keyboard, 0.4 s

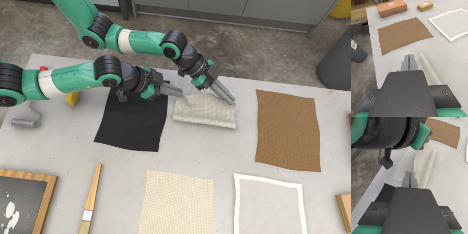R 36 695 382, 73 67 14, 19 0 -98, 1. L 196 695 360, 73 56 -38, -46 0 -89, 2. Base. Camera 765, 4 92 40, 100 -4 0

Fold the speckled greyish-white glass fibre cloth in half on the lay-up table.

R> d1 f9 w12 x1 L> d2 f10 w11 i1 j1 x2
